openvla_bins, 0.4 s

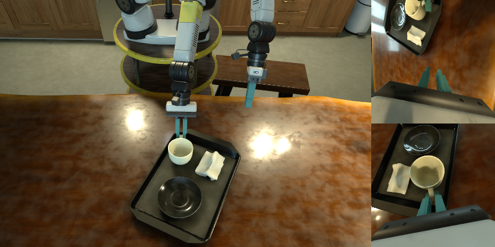R -18 58 1063, -2 94 35, -100 -2 1, 13. L 240 -77 1050, -10 93 35, 15 -34 93, 21. Camera 874, 1 -67 -75

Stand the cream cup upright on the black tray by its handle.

128 129 128 130 127 129 83 128 128 128 128 128 128 48
